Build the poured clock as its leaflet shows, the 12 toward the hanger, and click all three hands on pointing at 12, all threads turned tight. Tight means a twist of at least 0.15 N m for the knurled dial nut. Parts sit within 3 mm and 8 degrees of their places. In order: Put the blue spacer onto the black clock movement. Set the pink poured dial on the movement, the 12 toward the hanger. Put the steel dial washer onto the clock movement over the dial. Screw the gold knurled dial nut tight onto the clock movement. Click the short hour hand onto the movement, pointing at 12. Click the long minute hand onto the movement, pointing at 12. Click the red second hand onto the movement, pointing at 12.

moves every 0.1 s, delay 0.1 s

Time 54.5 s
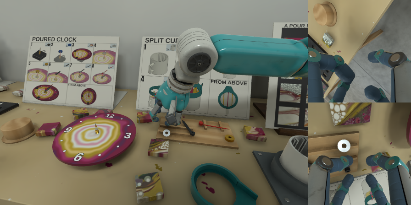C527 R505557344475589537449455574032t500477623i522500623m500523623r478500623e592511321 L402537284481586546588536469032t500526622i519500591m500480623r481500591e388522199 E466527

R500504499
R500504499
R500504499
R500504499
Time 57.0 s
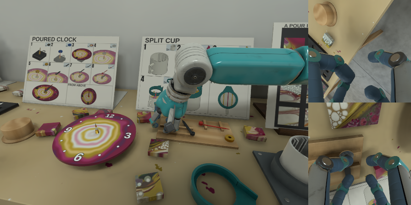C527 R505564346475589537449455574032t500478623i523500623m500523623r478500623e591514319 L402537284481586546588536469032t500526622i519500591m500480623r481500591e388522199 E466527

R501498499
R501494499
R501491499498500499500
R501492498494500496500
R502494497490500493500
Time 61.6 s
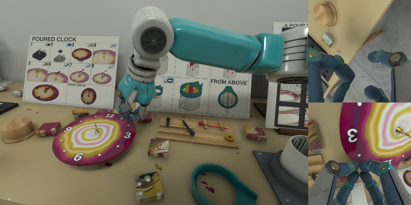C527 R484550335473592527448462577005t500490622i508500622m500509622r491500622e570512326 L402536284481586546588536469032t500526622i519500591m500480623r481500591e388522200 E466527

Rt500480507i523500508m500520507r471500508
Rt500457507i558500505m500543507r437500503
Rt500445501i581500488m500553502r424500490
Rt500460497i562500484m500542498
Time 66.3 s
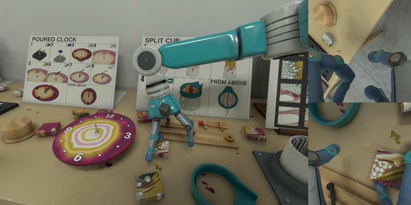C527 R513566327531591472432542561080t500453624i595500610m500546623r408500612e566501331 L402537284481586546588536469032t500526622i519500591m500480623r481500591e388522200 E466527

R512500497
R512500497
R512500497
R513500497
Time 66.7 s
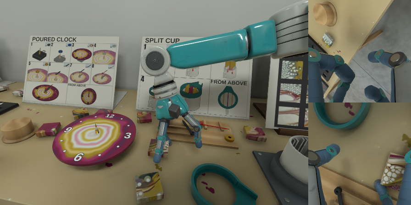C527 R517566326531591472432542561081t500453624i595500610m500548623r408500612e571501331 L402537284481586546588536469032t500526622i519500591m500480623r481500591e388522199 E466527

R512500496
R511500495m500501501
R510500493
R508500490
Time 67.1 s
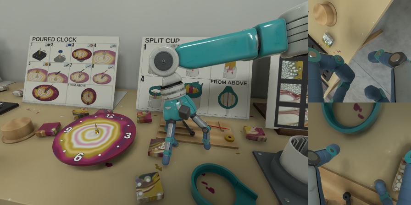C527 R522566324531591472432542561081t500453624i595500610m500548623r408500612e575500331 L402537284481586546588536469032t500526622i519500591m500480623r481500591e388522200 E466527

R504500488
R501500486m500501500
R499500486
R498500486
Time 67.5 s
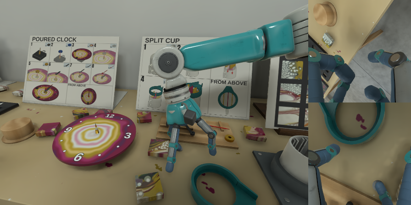C527 R523566320531591472433542561080t500453624i595500610m500547623r408500612e578501330 L402537284481586546588536469032t500526622i519500591m500480623r481500591e388522199 E466527

R497499486
R497499486
R497500486
R497499487m500499500
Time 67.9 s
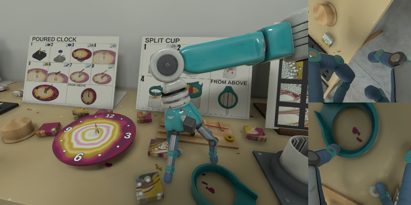C527 R522566314531591472433542561081t500453624i595500610m500548623r408500612e577502330 L402537284481587546588536469032t500526622i519500591m500480623r481500591e388522199 E466527

R497499487m500499500
R497499488
R498499493
hold
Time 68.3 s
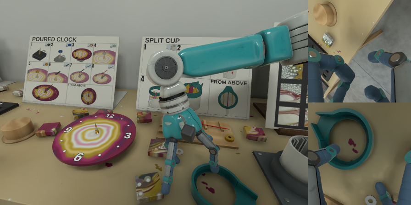C527 R520566309531591472433542561080t500453624i595500610m500547623r408500612e575504329 L402537284481587546588536469032t500526622i519500591m500480623r481500591e388522199 E466527

hold
R501496500
R501493502
R503494509
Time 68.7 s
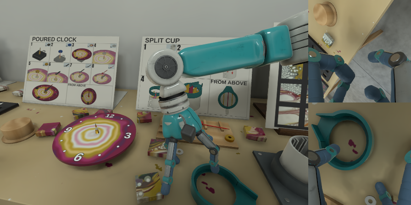C527 R520565309531591472433542561080t500453624i595500610m500547623r408500612e575504329 L402537284481586546588536469032t500526622i519500591m500480623r481500591e388522199 E466527

R505497517
R506498519
R505499518
R504500513
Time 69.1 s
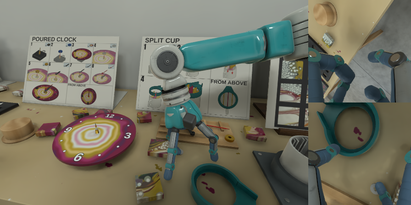C527 R522564316531591471433542561080t500453624i595500610m500547623r408500612e577501330 L402537284481587546588536469032t500526622i519500591m500480623r481500591e387522199 E466527

R503501507
R501502503
R500502500
R500502499
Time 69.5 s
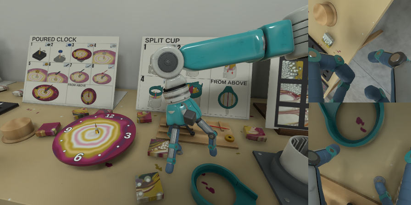C527 R523566319531591472433542561080t500453624i595500610m500547623r408500612e577501330 L402537284481587546588536469032t500526622i519500591m500480623r481500591e387522199 E466527

R501502499
R500501496
R500500493
R499500491m500503500
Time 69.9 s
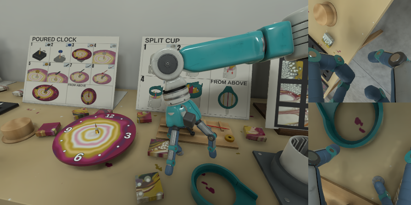C527 R523566318531591472433542561078t500453624i595500610m500545623r408500612e577501330 L402537284481586546588536469032t500526622i519500591m500480623r481500591e387522199 E466527

R499500490
R499500490
R499500490m500504500
R499500490
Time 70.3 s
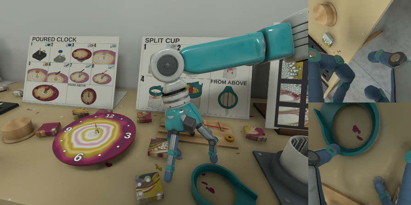C527 R522566315531591472433542561079t500453624i595500610m500545623r408500612e577502330 L402537284481586546588536469032t500526622i519500591m500480623r481500591e387522199 E466527

R499500490
R499500490
R499500491
R500500494m500503501
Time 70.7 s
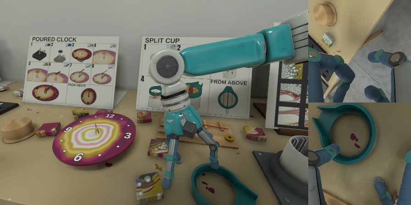C527 R521566311531591472433542561080t500453624i595500610m500546623r408500612e576503329 L402537284481586546588536469032t500526622i519500591m500480623r481500591e388522199 E466527

hold
Rm500504501
hold
R501500498t500504500i501500499m500497500
R500495498t500510494m500488492
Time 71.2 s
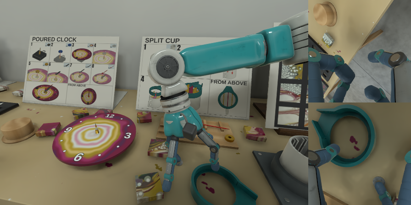C527 R521566310531591472432542561080t500453624i595500610m500546623r408500612e576503329 L402537284481586546588536469032t500526622i519500591m500480623r481500591e388522200 E466527

R500491499501501500500t500511492m500488491
R498490502505506501500t500512489m500487489
R497493503508511502500t500512492m500489493
R496497504510514503500m500489497
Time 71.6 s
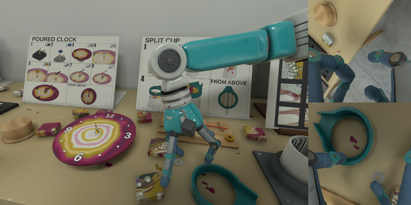C527 R520563311529592474436538567051t500467614i594500610m500532613r408500612e577502330 L402537284481587546588536469032t500526622i519500591m500480623r481500591e388522199 E466527

R496500504511516503500m500497499
R496500504510516503500t500502500m500495500
R496500504510516504500t500503500
R496501504509516505500t500494502m500497499
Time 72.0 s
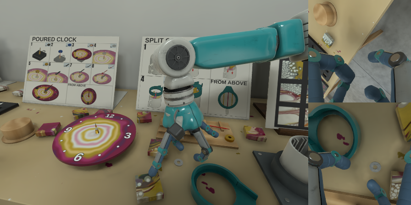C527 R518563313519597483453524585037t500474611i594500610m500524611r408500612e580502329 L402537284481587546588536469032t500526622i519500591m500480623r481500591e388522199 E466527

R496501504509517505500t500501498i500500499m500493497r498500498
R495500504509517505500t500502499i502500498m500498499r496500497
R495500504508517506500t500507497i501500499m500496498r498500498
R496501504507516506500t500505499i499500501m500497499r501500500
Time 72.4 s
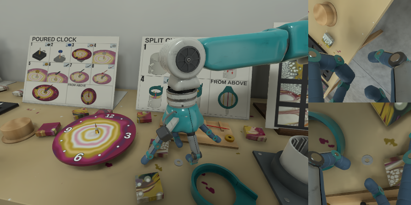C527 R515564315508599493476509597031t500475611i593500611m500520610r407500612e583503328 L402537284481587546588536469032t500526622i519500591m500480623r481500591e388522199 E466527

R496501504507515506500t500502501i503500497m500503502r496500497
R498500502504510504500i503500497m500504502r494500495
hold
Ri502500498r497500497
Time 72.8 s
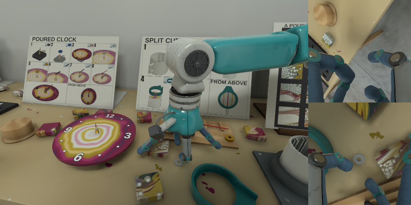C527 R514565317500600500493500600029t500478611i593500612m500521611r406500611e586504326 L402537284481586546588536469032t500526622i519500591m500480623r481500591e387522199 E466527

Ri502500498r499500499
R500501499i502500498
R500509498i502500498
R501518497i502500498
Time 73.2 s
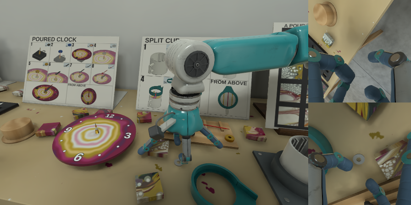C527 R514566317500600500493500600031t500478611i591500613m500522611r404500609e586505326 L402537284481586546588536469032t500526622i519500591m500480623r481500591e387522199 E466527

R501519498
R500514499i504500497
R500509499
R501505499
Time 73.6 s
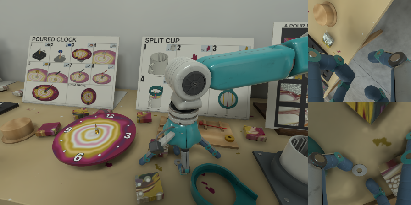C527 R514573316500600500493500600031t500478611i591500613m500522611r404500609e586508324 L402537284481587546588536469032t500526622i519500591m500480623r481500591e388522199 E466527

R501502499i503500497
Ri502500498
Ri503500498
hold
Rt500504500i503500497m500496501
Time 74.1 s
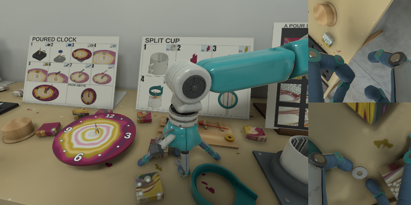C527 R514574316500600500493500600031t500478611i594500611m500522611r404500609e586509324 L402537284481586546588536469032t500526622i519500591m500480623r481500591e387522199 E466527

Rt500505500
Ri501500499m500496500
R501499499t500504500m500496500
Rt500503500m500496500
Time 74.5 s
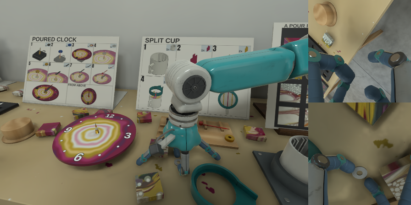C527 R514574316500600500493500600023t500482611i597500608m500519611r404500609e586509324 L402537284481586546588536469032t500526622i519500591m500480623r481500591e388522199 E466527

R500499500t500503500m500496500
R500500500t500504500m500496500
Rm500496501
Rt500500499i499500501m500498499
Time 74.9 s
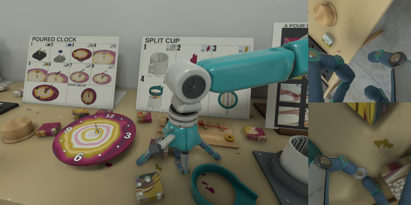C527 R514574316500600500493500600016t500486611i597500608m500515611r404500609e586509324 L402537284481586546588536469032t500526622i519500591m500480623r481500591e387522200 E466527

R500500500t500502498i496500504m500495497r504500503
Ri495500504m500495496r505500504
R500499499t500504498i495500504m500495497r505500504
Ri495500504r505500504
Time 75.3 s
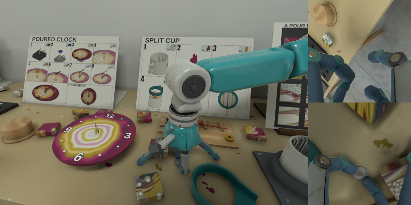C527 R514574316500600500493500600016t500485611i594500610m500515611r407500611e586509324 L402537284481586546588536469032t500526622i519500591m500480623r481500591e388522199 E466527

Ri495500504r505500504
hold
R500498500i495500504r505500504
R501495500
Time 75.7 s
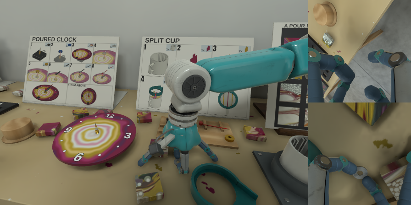C527 R514574316500600500493500600016t500485611i592500612m500515611r409500613e586509324 L402537284481586546588536469032t500526622i519500591m500480623r481500591e388522200 E466527

R501491499i495500504r506500504
R501481499i495500504r503500502
R500469500501500500500
R497458501502500501500i499500501r502500501
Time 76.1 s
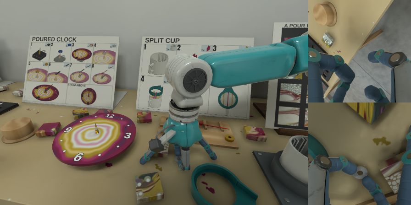C527 R514570316500600500493500600016t500485611i588500616m500515611r415500617e586507325 L402537284481587546588536469032t500526622i519500591m500480623r481500591e387522199 E466527

R492453502504500504500
R483462506508500508500
R474475509512499513500r502500501
R468486511514499515500
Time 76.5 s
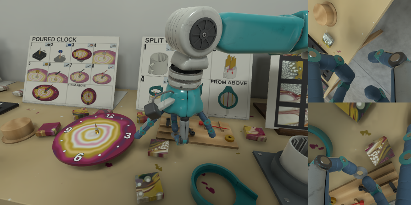C527 R510552318493600507493493600016t500485611i586500617m500515611r417500618e585500328 L402537284481586546588536469032t500526622i519500591m500480623r481500591e387522199 E466527

R465493511514500515500r502500501
R457494510512500514500
R449493509508499511500r502500501
R447491507500499502500e451500506
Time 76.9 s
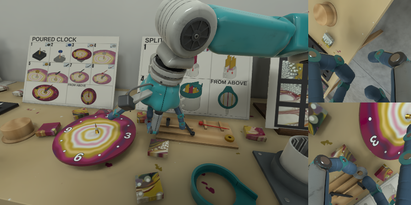C527 R493548323472592526497472596016t500485611i586500617m500515611r419500619e578504329 L402536284480586546588536469032t500526622i519500591m500480623r481500591e387522199 E466527

R451491506492499492500
R459492506488499487500
R468494506486499485500
R473498506486499484500
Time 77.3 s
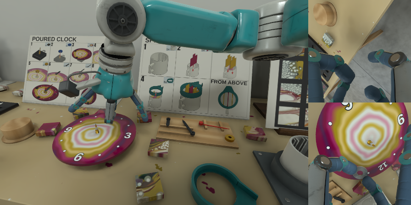C527 R472545326479596518493480598016t500485611i586500617m500515611r420500620e555501331 L402536284481587546588536469032t500526622i519500591m500480623r481500591e388522199 E466527

R476504505488500485500
R485512503492500490500
R495517501497500496500
R501512500
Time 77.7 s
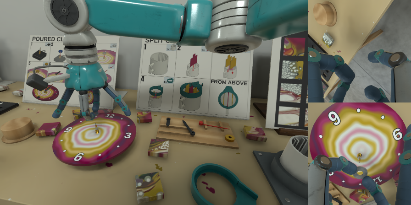C527 R462547328500600500490500600016t500485611i586500617m500515611r420500620e536498327 L403537284481587546588536469032t500526622i519500591m500480623r481500591e388522199 E466527

hold
hold
R500499500500500500500
hold
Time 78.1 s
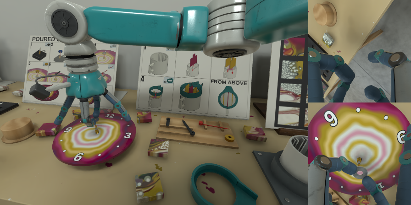C527 R462551328500600500490500600016t500485611i586500617m500515611r420500620e535499326 L402536284481587546588536469032t500526622i519500591m500480623r481500591e388522200 E466527

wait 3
R501499499
R501500497
R501501497
R500502498
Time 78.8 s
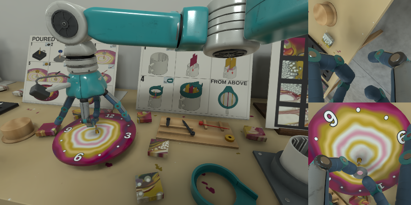C527 R462551328500600500490500600016t500485611i586500617m500515611r420500620e535500326 L402536284481587546588536469032t500526622i519500591m500480623r481500591e388522199 E466527

R500503499
R501504499
R501504499
R500504499
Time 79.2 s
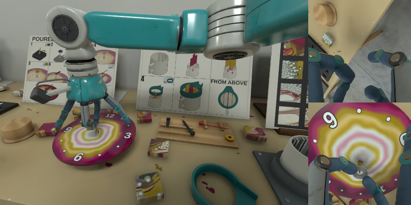C527 R462553327500600500490500600016t500485611i586500617m500515611r420500620e535501326 L402536284481587546588536469032t500526622i519500591m500480623r481500591e388522199 E466527

R500504499
R501503499
R501503499
R500504500
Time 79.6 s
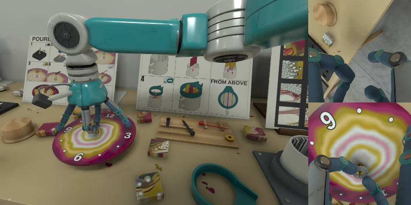C527 R462555327500600500490500600016t500485611i586500617m500515611r420500620e535502325 L402536284481587546588536469032t500526622i519500591m500480623r481500591e388522199 E466527

R500504499
R501503499
R501503499
R501503500
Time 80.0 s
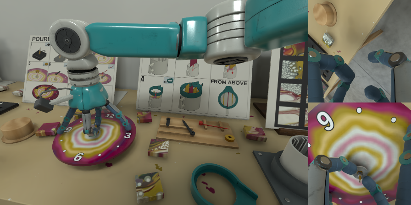C527 R462557327500600500490500600015t500486611i586500617m500515610r420500620e535503325 L402536284481587546588536469032t500526622i519500591m500480623r481500591e388522199 E466527

R500502499
R500501499
R500499499
hold
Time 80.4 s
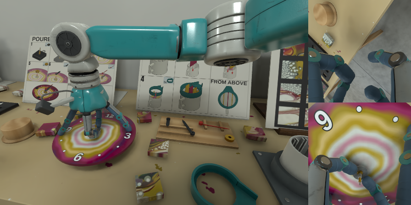C527 R462558328500600500490500600015t500486611i586500617m500515610r419500619e535503325 L402536284481586546588536469032t500526622i519500591m500480623r481500591e387522200 E466527

hold
hold
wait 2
Rt500503498i501500499m500496498
Rt500501499i501500500m500499499
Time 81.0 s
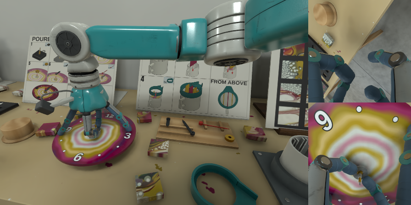C527 R462558327500600500490500600015t500486611i586500617m500515611r419500619e535503325 L402536284481587546588536469032t500526622i519500591m500480623r481500591e387522199 E466527

Rt500499500m500501500r501500500
Rt500497500m500502500r501500500
Rt500496500m500504500r500500501
Rt500495500i502500499m500505500r500500501
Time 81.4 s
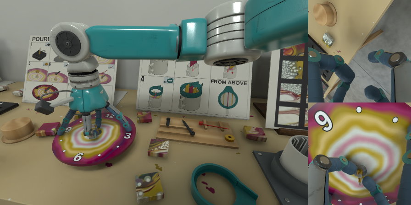C527 R462558327500600500490500600018t500484611i587500616m500516611r419500619e535503325 L402536284481587546588536469032t500526622i519500591m500480623r481500591e388522199 E466527

Rt500494500i505500497m500505500r495500497
Ri505500496r490500492
Ri505500495r488500491
R501498500i504500497m500502500r490500493
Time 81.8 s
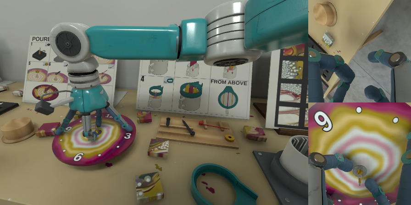C527 R462558327500600500490500600029t500478611i590500614m500521611r415500618e535503325 L402536284481587546588536469032t500526622i519500591m500480623r481500591e388522199 E466527

R501496500r489500491
R501489499r493500494
R500479499i503500497r496500497
R500471499i503500497
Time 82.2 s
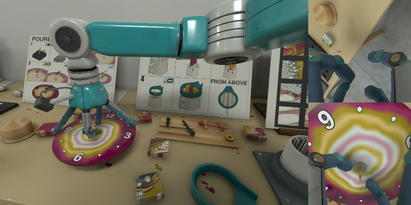C527 R462556327500600500490500600031t500478611i593500611m500522611r404500609e535503325 L402536284481587546588536469032t500526622i519500591m500480623r481500591e388522199 E466527

R500469499i503500497
R500479500r499500499
hold
hold
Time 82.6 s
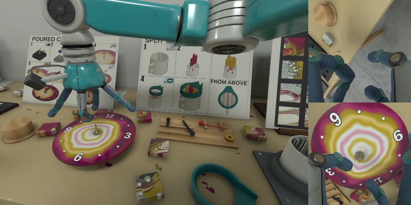C527 R462546327500600500490500600031t500478611i593500612m500522611r405500610e535498327 L402536284481586546588536469032t500526622i519500591m500480623r481500591e388522200 E466527

hold
Rt500498502i502500498m500502502r499500499
Rt500488509i497500502m500512509r505500503
Rt500474513i489500507m500531514r513500509
Rt500457510i484500509m500541511r519500511
Ri486500507m500538503r516500508
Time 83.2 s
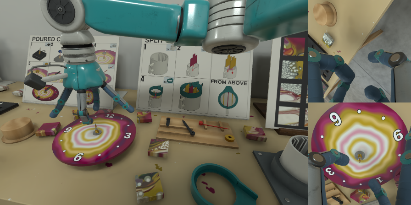C527 R462546328500600500490500600055t500466620i587500616m500534620r412500615e535498327 L402536284481587546588536469032t500526622i519500591m500480623r481500591e388522199 E466527

Rt500475499i492500503m500524498r509500503
hold
hold
R501498499
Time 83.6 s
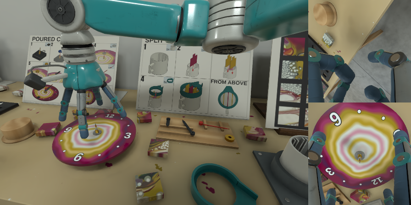C527 R462546328500600500490500600126t500428624i571500625m500571623r429500625e535498327 L402536284481587546588536469032t500526622i519500591m500480623r481500591e388522199 E466527

R509499500503500503500t500509500i493500499m500491500r507500499
R524501501509500509500t500512500i489500500m500488500r512500500
R537503501513500513500t500511500i489500500m500488500r512500500
R541503501515500515500t500508499i490500499m500489499r511500499
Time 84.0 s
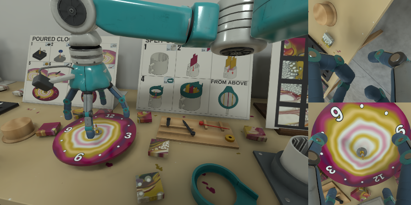C527 R467546328494600506491493599116t500435624i565500624m500565624r435500623e543500329 L403537284481587546588536469032t500526622i519500591m500480623r481500591e388522199 E466527

R541503502515500514500t500506500i490500500m500489500r511500500
R541503502513500512500t500505500i489500500m500488500r512500500
R542503504511500509500t500506500i488500500m500488500r513500500e556500495
R542503507509500506500t500507500i489500500m500488500r512500500e551493494
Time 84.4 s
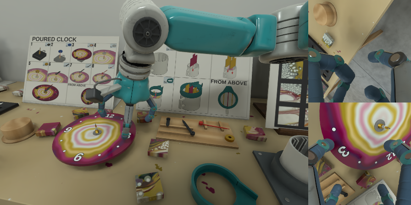C527 R484548330473592527495470595094t500444624i553500623m500551623r449500623e570504330 L402536284481587546588536469032t500526622i519500591m500480623r481500591e388522199 E466527

R540503511506501502500t500508500i489500500m500488500r512500500
R539503513504501497500t500508500i488500500m500488500r512500500
R539503515502501495500t500509500i488500500m500488500r512500500
R539503515501501495500t500508500i488500500m500488500r512500500
